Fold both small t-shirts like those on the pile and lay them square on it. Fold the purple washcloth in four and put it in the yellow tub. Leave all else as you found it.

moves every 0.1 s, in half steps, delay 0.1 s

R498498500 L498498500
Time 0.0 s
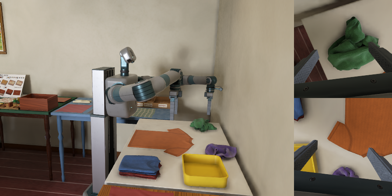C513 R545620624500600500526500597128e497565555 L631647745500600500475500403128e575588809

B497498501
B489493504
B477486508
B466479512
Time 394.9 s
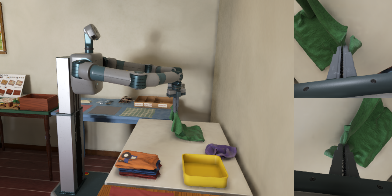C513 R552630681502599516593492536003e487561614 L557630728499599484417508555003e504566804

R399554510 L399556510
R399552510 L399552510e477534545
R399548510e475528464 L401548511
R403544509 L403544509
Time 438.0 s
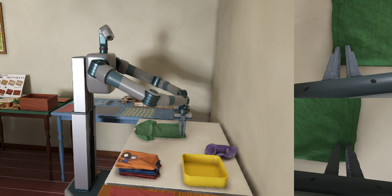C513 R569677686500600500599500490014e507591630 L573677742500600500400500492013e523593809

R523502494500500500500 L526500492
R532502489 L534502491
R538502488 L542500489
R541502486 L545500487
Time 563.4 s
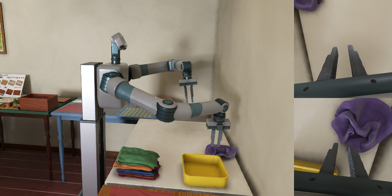C513 R607657599502598520600498499026e526590554 L581614691512598483401514510027e552553785

hold
R498510502500504500503
R498524502500508498504
R497542506498514498500
R497552508498518498500
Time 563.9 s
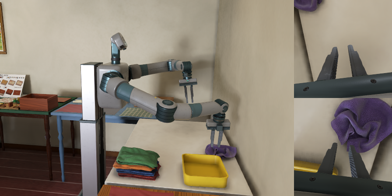C513 R607659600503598520600498497030e526591554 L581614691512598483401514510027e552554785

R496560512496522497500
R498560512496522497500
R500552514497518495500
R500540512498514498500
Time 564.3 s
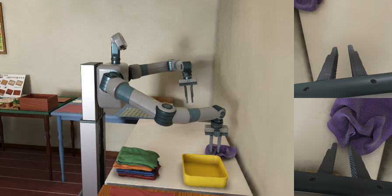C513 R607669601506598518599497485030e525596554 L581614691512598483401514510027e552554785

R498524510498510498500
hold
hold
hold
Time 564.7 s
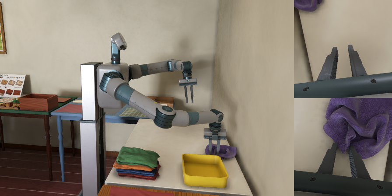C513 R607675603508598517598495479030e525599555 L581614691512598483401514510027e552554785

hold
R498498500500500500495
hold
R500498500500500500494
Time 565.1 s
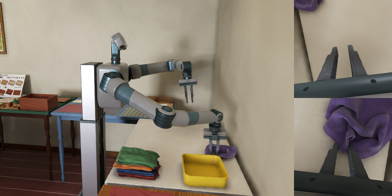C513 R607675603509598516598495478025e524599555 L581614691512598483401514510027e552554785

hold
R500500502500500500493
hold
R500500502500500500494
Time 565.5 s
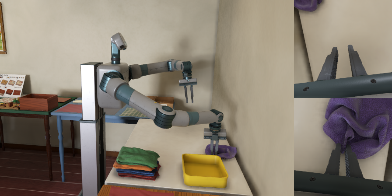C513 R608675603508598517598495478012e525599556 L581614691512598483401514510027e552554785

R500498500500500500494
R500498500
hold
R498500502
hold
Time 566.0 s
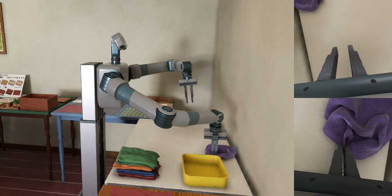C513 R608675603508598517598495478004e525599556 L581614691512598483401514510027e552554785

hold
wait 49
R500494500 L498496502
R500486500e505486505 L498486502e503492496
R498472502e505472505 L498472500e503478496
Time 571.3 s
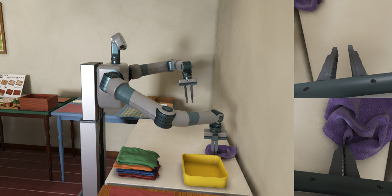C513 R608675603508598517598495478004e525599556 L581614691512598483401514510027e552554785

R498456502e503460505 L498456500e503462496
R498442502e503452505 L496444499e503452496
R498436500e503448505 L498438502e501448496
R498440500e503448505 L498442502e503450496
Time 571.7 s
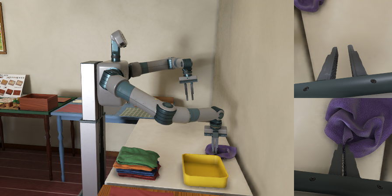C513 R608669603508598517598495478004e525593556 L581608691512598483401514510027e552548785

R498444500e503450505 L498446502e503452496
R498450502e503454507 L498452500e503456496
R498450502e503454507 L498450500e503454496
R498448502e503452507 L498448500e503452496
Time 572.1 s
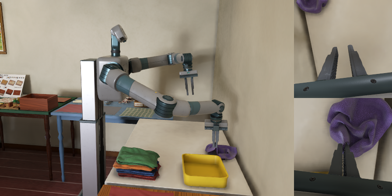C513 R608659603508598517598495478004e525584556 L581598691512598483401514510027e552539785

R498450500e503452507 L498448502e502452498
R498448500e503450507 L496450501e502452498
R498446500e503450507 L498448502e502452498
R498444502e503448507 L498446502e503450496
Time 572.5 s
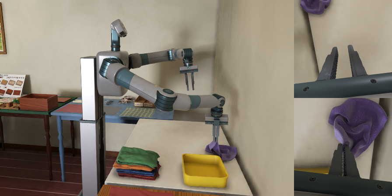C513 R608651603508598517598495478004e525576556 L581589691512598483401514510027e552530785

R498444502e503448507 L498442502e503448496
R496444501e503446507 L496442501e503448496
R498446502e505448507 L496446499e503448496
R498454500e505452507 L498454500e503456496
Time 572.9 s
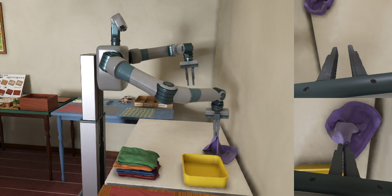C513 R608642603508598517598495478004e525566556 L581580691512598483401514510027e552521785

R498466500e505464509 L498468500e503466496
hold
R498492502
hold
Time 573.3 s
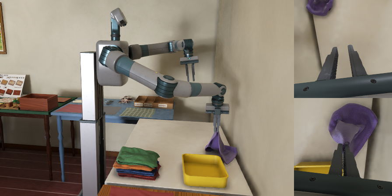C513 R608635603508598517598495478004e525559556 L581574691512598483401514510027e552514785

hold
L498496502
hold
hold
hold
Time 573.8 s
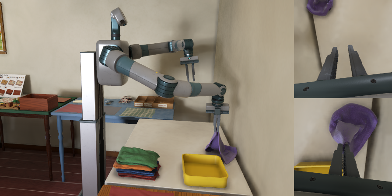C513 R608635603508598517598495478004e525559556 L581574691512598483401514510027e552514785

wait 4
R495476505496498499500 L497498518492500501503
R493452509492498501500 L500500536483502503505
R488428514488498500500 L501506557475502504500
R482414522484498501500 L503514567471502505500
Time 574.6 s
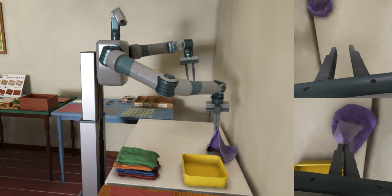C513 R608631603508599514598495479004e525558556 L582574694511597478401514509032e550515789

R477408529482498501500 L503524573467502507500
R474402534482498501500 L504536574464502508505
R469398540479498503500 L505548572462502508500
R464394545479496503500 L507558568458502508503
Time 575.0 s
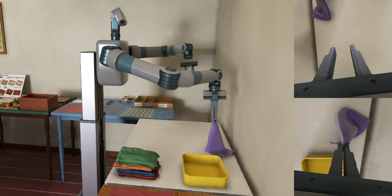C513 R604616608508600504598493481004e528550556 L583579707506591459401511508037e539525807

R459394554477496502500 L506568562456502509500e422568571
R454396558477496502500 L507576558456504509500
R451398563477496502500e542424553 L505584547456504509500
R451402565477496502500e542400557 L506590539456502507505
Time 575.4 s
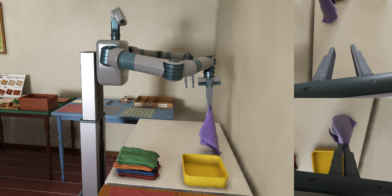C513 R597598618507599491598492484004e534539561 L584591717500578437401507508040e525537820

R449406567477496502500e537374563 L504592527456502507500
R447410568477498502500e531360572 L503592519458502508500
R447418566479498505500e524364579 L501590506458502508500
R449424567481498503500e519384584 L499586496460502508504
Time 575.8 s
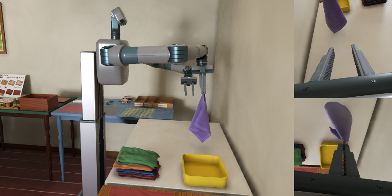C513 R589582630507597477599490487004e540519570 L585607723496559419400504508045e518550823

R451432563481498503500e512394587 L499578482465502507500
R454442561483498503500e510414587 L496570473469502505500
R459452554486498502500e505422582 L495556465471502503500
R466462547488498502500e502436575 L493544465475502504500
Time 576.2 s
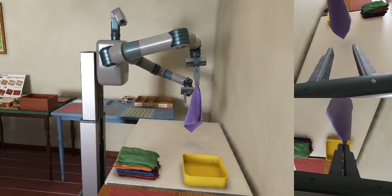C513 R581571641505594466599491490004e542500585 L585621720492540409400501509049e517565818

R475476530e500456553 L496526475e503554466
L496512485494500501503e501532480
Le499514492
hold
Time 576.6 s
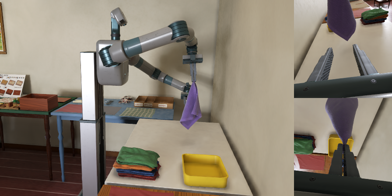C513 R578567647505592462599491491004e542490594 L585626717491531405400500510052e517575812

R498498498
L498498500500500500500
L498498500
hold
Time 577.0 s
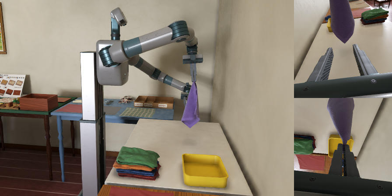C513 R578567647505592462599491491004e542490594 L585626716491531405400500510052e517575812

R496498497
hold
hold
hold
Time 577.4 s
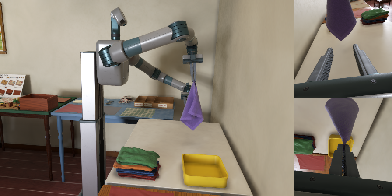C513 R578567647505592462599491491004e542490594 L585626716491531405400500510052e517575812

hold
R496498497 L496496497
hold
hold
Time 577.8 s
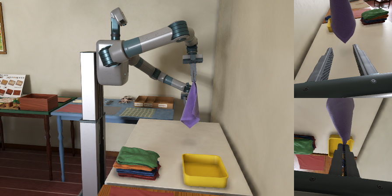C513 R578567647505592462599491491004e542490594 L585626716491531405400500510052e517575812

hold
hold
hold
hold
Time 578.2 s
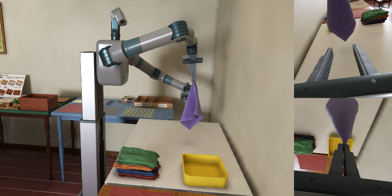C513 R578567646505592462599491491004e542490594 L585626716491531405400500510052e517575812

hold
hold
hold
hold
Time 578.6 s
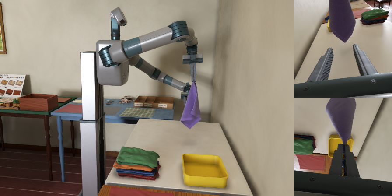C513 R578567646505592462599491491004e542490594 L585626716491531405400500510052e517575812

hold
hold
hold
hold
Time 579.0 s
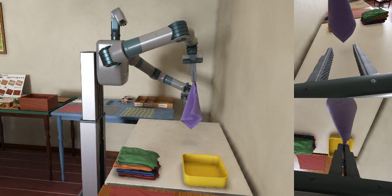C513 R578567646505592462599491491004e542490594 L585626716491531405400500510052e517575812

hold
hold
hold
hold
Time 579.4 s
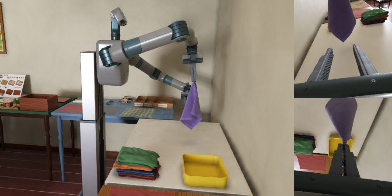C513 R578567646505592462599491491004e542490594 L585626716491531405400500510052e517575812

hold
hold
hold
hold
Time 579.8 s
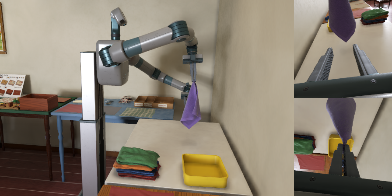C513 R578567646505592462599491491004e542490594 L585626716491531405400500510052e517575812

hold
hold
hold
hold
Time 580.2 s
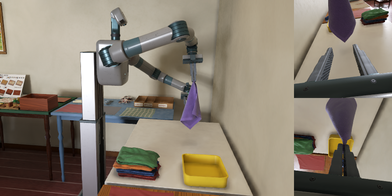C513 R578567646505592462599491491004e542490594 L585626716491531405400500510052e517575812

hold
hold
hold
hold
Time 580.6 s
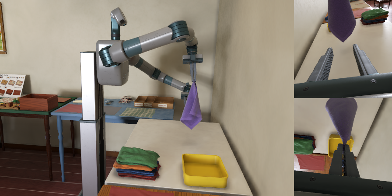C513 R578567646505592462599491491004e542490594 L585626716491531405400500510052e517575812

hold
hold
hold
hold
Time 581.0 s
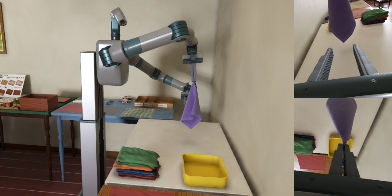C513 R578567646505592462599491491004e542490594 L585626716491531405400500510052e517575812

hold
hold
hold
hold
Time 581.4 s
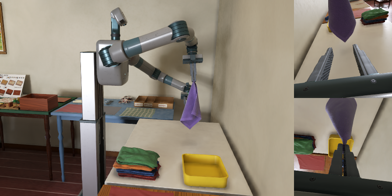C513 R578567646505592462599491491004e542490594 L585626716491531405400500510052e517575812

hold
hold
hold
hold
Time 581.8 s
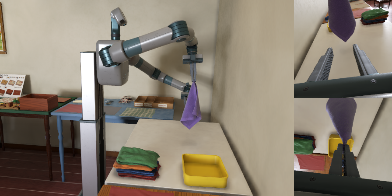C513 R578567646505592462599491491004e542490594 L585626716491531405400500510052e517575812

hold
hold
hold
hold
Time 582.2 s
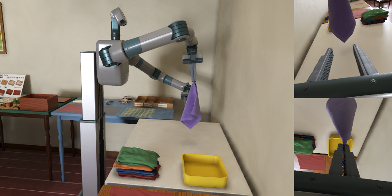C513 R578567646505592462599491491004e542490594 L585626716491531405400500510052e517575812

hold
hold
hold
hold
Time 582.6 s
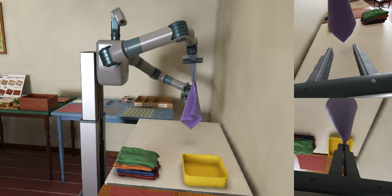C513 R578567646505592462599491491004e542490594 L585626716491531405400500510052e517575812

hold
hold
hold
hold
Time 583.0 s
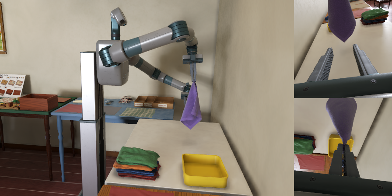C513 R578567646505592462599491491004e542490594 L585626716491531405400500510052e517575812

hold
hold
hold
hold
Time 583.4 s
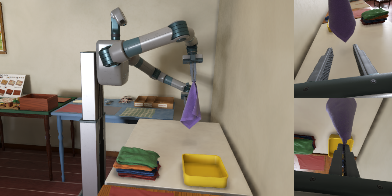C513 R578567646505592462599491491004e542490594 L585626716491531405400500510052e517575812

hold
hold
hold
hold
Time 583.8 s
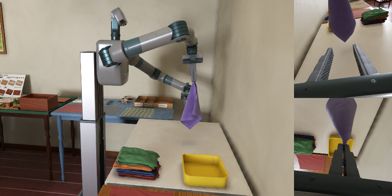C513 R578567646505592462599491491004e542490594 L585626716491531405400500510052e517575812

hold
hold
hold
hold
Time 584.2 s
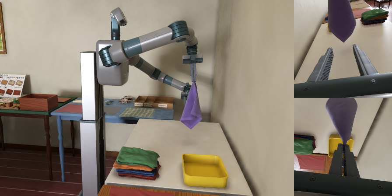C513 R578567646505592462599491491004e542490594 L585626716491531405400500510052e517575812

hold
hold
hold
hold
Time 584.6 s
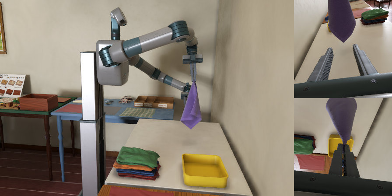C513 R578567646505592462599491491004e542490594 L585626716491531405400500510052e517575812

hold
hold
hold
hold
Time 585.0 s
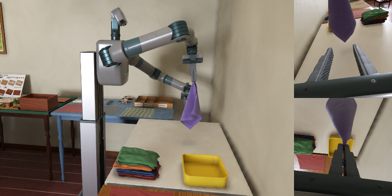C513 R578567646505592462599491491004e542490594 L585626716491531405400500510052e517575812

hold
hold
hold
hold
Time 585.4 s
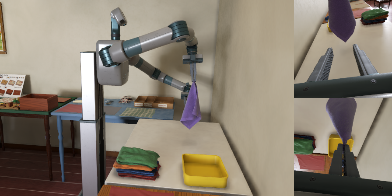C513 R578567646505592462599491491004e542490594 L585626716491531405400500510052e517575812

B496501500
B486504500
B472508501
L490494500 B457513501
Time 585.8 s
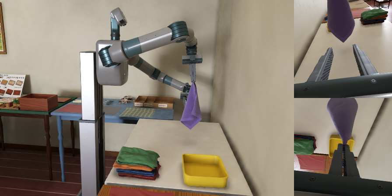C513 R576568647504593462599492491004e540490595 L583626717491531405400500510052e515575813

B447516501
B441518501
B441517502
B446516502
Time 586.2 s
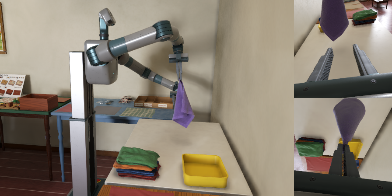C513 R553566657505592462599491491004e521490603 L560625727491531405400501509052e495575822

B456513501
B469509500
B484504500
hold
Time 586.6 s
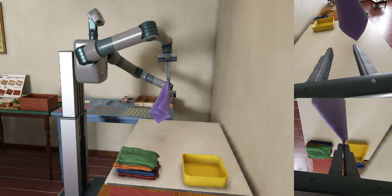C513 R537567664505592462599491492004e503491611 L544625734492531405400500509052e477575828

hold
hold
hold
hold
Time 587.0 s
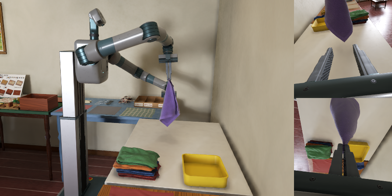C513 R539568663505592462599491491004e502491611 L545626733491531405400500509052e476575829

hold
hold
hold
hold
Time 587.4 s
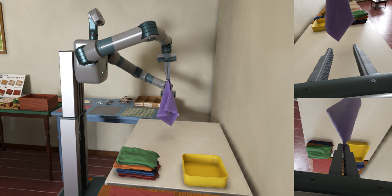C513 R537567664505592462599491492004e502490611 L544626734492531405400500509052e476575829

hold
hold
hold
hold
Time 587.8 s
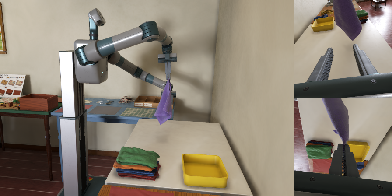C513 R538567664505592462599491492004e502490611 L544626733492531405400500509052e476575829

hold
hold
hold
hold
